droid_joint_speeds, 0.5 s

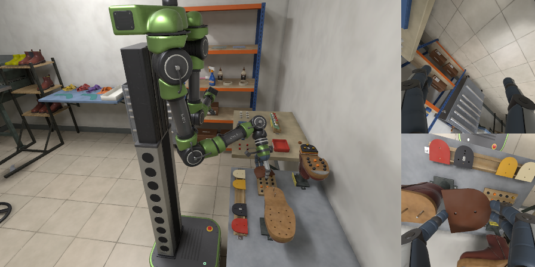R joints -32 2 104 -43 -107 -85, 455 -75 1022, 11 2 -99, -29 96 -1, 73, tips 0 -44 145, 12 46 146, -12 45 146. L joints 79 -14 117 -28 -108 -33, 83 565 1004, -2 48 -88, -70 -63 -33, 126, tips 0 75 145, 12 -74 147, -12 -74 147. Torso joints 818. Base. Camera 306 -954 1703, -16 86 -48, 99 16 -3

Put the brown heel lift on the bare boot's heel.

[0.20, 0.17, -0.19, 0.02, -0.10, 0.22, 0.54, 0.000, 0.000, 0.000, 0.000, 0.000, 0.000, 0.000, 0.000, 0.000, 0.00, 0.00, 0.00, 0.00, 0.00, 0.00, 0.00, 0.000, 0.000, 0.000, 0.000, 0.000, 0.000, 0.000, 0.000, 0.000, 0.000, 0.000, 0.000, 0.000]
